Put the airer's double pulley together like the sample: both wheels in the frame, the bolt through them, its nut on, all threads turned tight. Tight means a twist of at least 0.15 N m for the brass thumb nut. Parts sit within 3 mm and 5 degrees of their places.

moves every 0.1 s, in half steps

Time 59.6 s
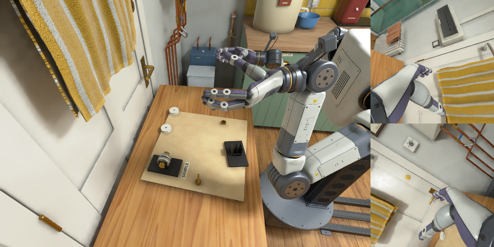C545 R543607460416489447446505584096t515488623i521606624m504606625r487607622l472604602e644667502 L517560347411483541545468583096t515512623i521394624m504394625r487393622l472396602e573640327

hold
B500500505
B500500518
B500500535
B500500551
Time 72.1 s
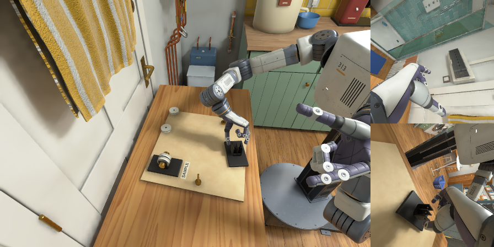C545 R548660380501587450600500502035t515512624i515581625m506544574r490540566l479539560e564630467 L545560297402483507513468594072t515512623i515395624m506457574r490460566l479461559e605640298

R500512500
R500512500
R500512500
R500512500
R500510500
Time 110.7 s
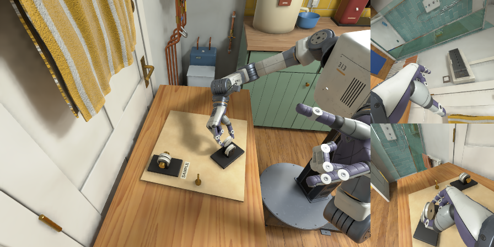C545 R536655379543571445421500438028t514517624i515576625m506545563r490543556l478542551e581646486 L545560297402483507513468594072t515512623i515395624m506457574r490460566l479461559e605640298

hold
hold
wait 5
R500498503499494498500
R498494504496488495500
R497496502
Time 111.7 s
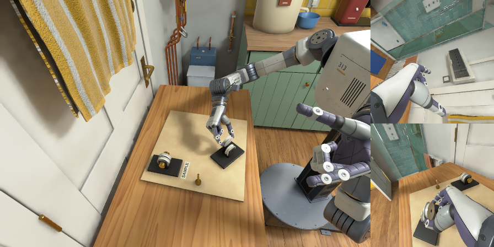C545 R536655380545571446423500437028t514517624i515576625m506545563r490543556l478542551e580646485 L546560297402483507513468594072t515512623i515395624m506457574r490460566l479461559e605640298

R498504501
R500510500
R500512500
R500500500
hold
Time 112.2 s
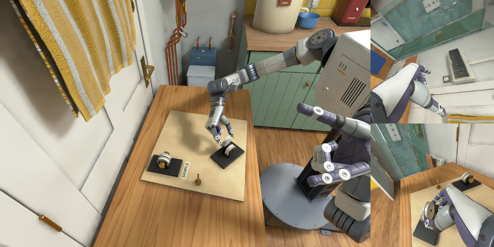C545 R536655380547569446425500434028t515518624i515576625m506545563r490543556l478542551e580646485 L546559297402482507513468594072t515512623i515395624m506457574r490460566l479461559e605640298

hold
hold
hold
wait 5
Rt503526494
R502498499
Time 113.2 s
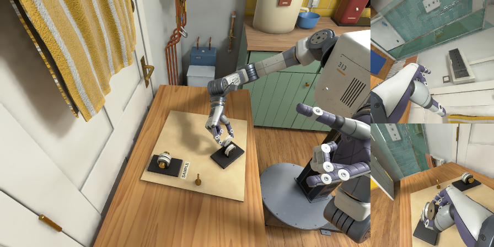C545 R536655380547569446424501434028t514517624i515576625m506545563r490543556l478542551e580646485 L545560297402483507513468594072t515512623i515395624m506457574r490460566l479461559e605640298

R502494499
R504492499
R504496499
R502504499
R500510500
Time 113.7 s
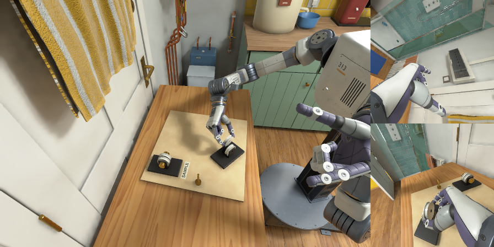C545 R537655380547570446425501434028t515517624i515575625m506545563r490543556l478542551e580646485 L545560297402483507513468594072t515512623i515395624m506457574r490460566l479461559e605640298

R500512500
R500514500
R500500500
hold
hold
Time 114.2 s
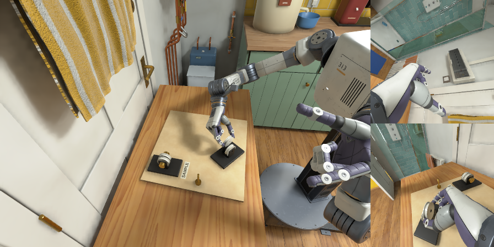C545 R537656380548569446424501434028t516517624i515575625m506545563r490543556l478542551e580646485 L545560297402483507513468594072t515512623i515395624m506457574r490460566l479461559e605640298

hold
hold
hold
Rt500527493
hold
hold
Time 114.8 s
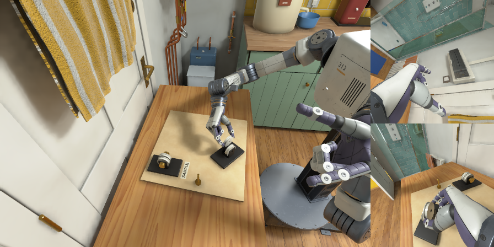C545 R537655380547569446424501434028t515517624i515575625m506545563r490543556l478542551e580646485 L546560297402483507513468594072t515512623i515395624m506457574r490460566l479461559e605640298

hold
hold
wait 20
R498500501495502496500
R497498500486506488500
R496498498482508486500
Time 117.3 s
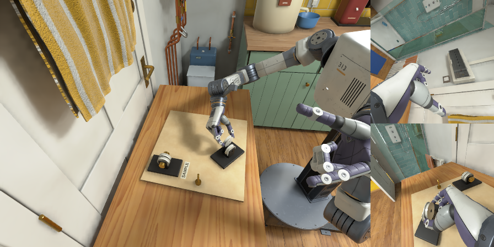C545 R537655380549566443423501436028t514517624i515576625m506545563r490543556l478542551e581647485 L545560297402483507513468594072t515512623i515395624m506457574r490460566l479461559e605640298

R498500497
R500506497496502498500
R502510499
R500512500
R500500500
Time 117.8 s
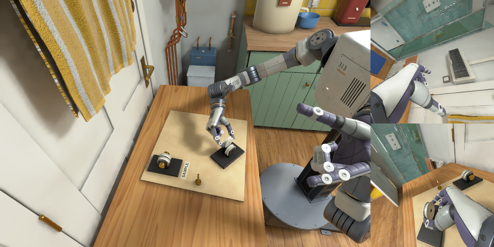C545 R537656379549561438422500438028t515518624i515576625m506545563r490543556l478542551e583650485 L546559297402482507513468594072t515512623i515395624m506457574r490460566l479461559e605640298

hold
hold
hold
hold
hold
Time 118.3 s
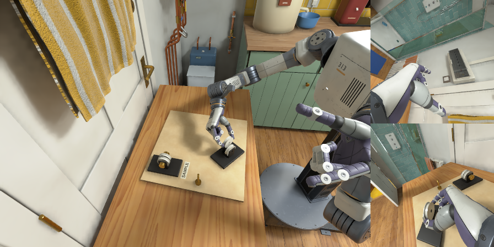C545 R537656379550561438422500438028t514518624i515576625m506545563r490543556l478542551e583649485 L545560297402483507513468594072t515512623i515395624m506457574r490460566l479461559e605640298

hold
hold
hold
hold
hold
Rt503526494
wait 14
Rt504527494
hold
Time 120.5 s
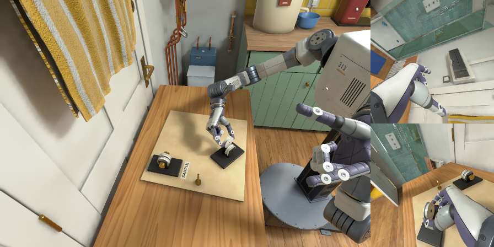C545 R537656379550561438422500438028t515517624i515575625m506545563r490543556l478542551e583649485 L545560297402483507513468594072t515512623i515395624m506457574r490460566l479461559e605640298

hold
hold
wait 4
R498498501
R500496503
R500500503
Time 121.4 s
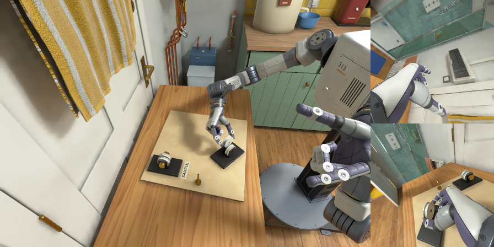C545 R536655379550561438422500438028t515517624i515575625m506545563r490543556l478542551e583649485 L545560297402483507513468594072t515512623i515395624m506457574r490460566l479461559e605640298

R498506501
R498512501
R500512500
R502512499
R500512500t501527493
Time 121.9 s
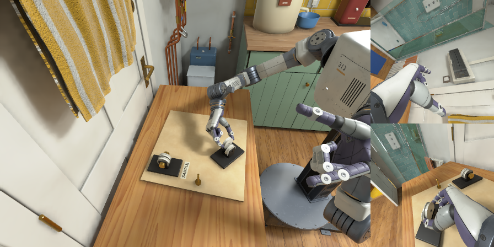C545 R536658379550561438422500438028t515517624i515575625m506545563r490543556l478542551e584650485 L545560297402483507513468594072t515512623i515395624m506457574r490460566l479461559e605640298

R500512500
R500512500
R500512500
R500512500
R500512500
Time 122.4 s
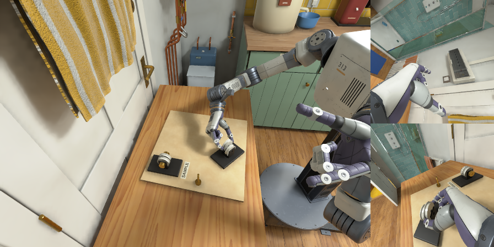C545 R536661379550561438422500438028t515517624i515576625m506545563r490543556l478542551e585651485 L545560297402483507513468594072t515512623i515395624m506457574r490460566l479461559e605640298

R500512500
R500512500
R500512500
R500512500
R500512500
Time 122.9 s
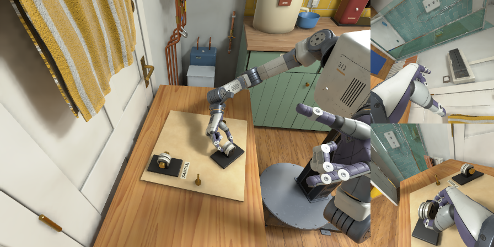C545 R536664379550561438422500438028t514517624i515576625m506545563r490543556l478542551e586652484 L545560297402483507513468594072t515512623i515395624m506457574r490460566l479461559e605640298

R500508500
hold
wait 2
Rt501517497i502482497
Rt500504500i500496500
Rt500498500i500501500
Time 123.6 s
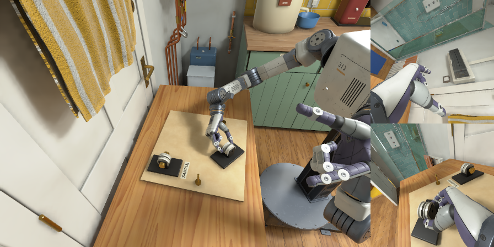C545 R536665379550561438422500438029t515517624i514577625m506545563r490543556l478542551e586653484 L545560297402483507513468594072t515512623i515395624m506457574r490460566l479461559e605640298

R500502500t500496500i500503500
Rt500493500i500506500m500500501r500500501l500500501
Rt500493500i501508500m500499505r500500503l501498503
Rt500496500i500504500m500498507r500497505l500499503
Ri500501500m500499507r500498506l501498505
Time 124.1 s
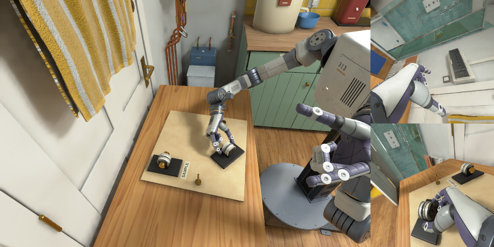C545 R536665379550561438422500438040t515509624i515585625m506543569r490541560l478540554e586653484 L545560297402483507513468594072t515512623i515395624m506457574r490460566l479461559e605640298

Rt500501500i500499500m500500506r500499503l500499503
Rr500500502
Rr500500502l500500502
Rm500500501
Rr500500502
Rr500500502l501500502
Rr500500502
hold
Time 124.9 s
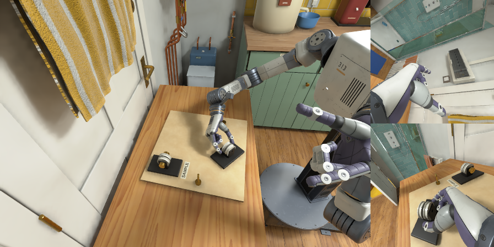C545 R536665379550561438422500438039t514510624i515584625m506543574r490540565l479539559e586653484 L545560297402483507513468594072t515512623i515395624m506457574r490460566l479461559e605640298

hold
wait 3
R496486511502496506500
R494470522505492514500
R496462538510486527500
R502466549517478540500
